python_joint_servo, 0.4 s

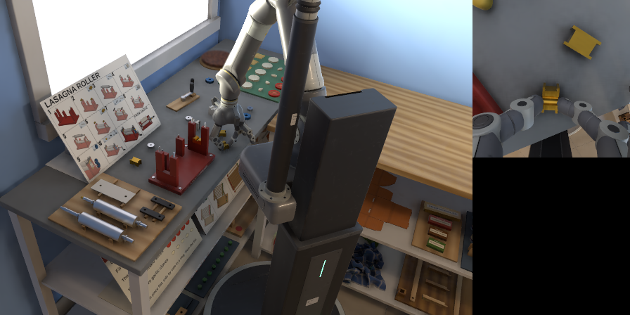R joints -9 22 9 137 -16 25 99, 404 106 883, 0 0 -100, 18 -98 0, 14, tips 0 -22 174, 30 107 171, 0 16 176, -30 105 171. Torso joints 778. Base. Camera -822 657 1870, 71 -35 -62, -38 -92 8
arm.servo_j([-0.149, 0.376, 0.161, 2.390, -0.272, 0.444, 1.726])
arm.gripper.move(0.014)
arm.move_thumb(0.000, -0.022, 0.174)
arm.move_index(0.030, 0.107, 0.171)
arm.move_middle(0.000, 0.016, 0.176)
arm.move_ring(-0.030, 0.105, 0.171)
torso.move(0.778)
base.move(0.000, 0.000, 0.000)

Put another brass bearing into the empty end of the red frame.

arm.servo_j([-0.120, 0.280, 0.192, 2.390, -0.259, 0.554, 1.643])
arm.gripper.move(0.000)
arm.move_thumb(0.000, -0.001, 0.166)
arm.move_index(0.030, 0.103, 0.173)
arm.move_middle(0.000, -0.014, 0.161)
arm.move_ring(-0.030, 0.095, 0.176)
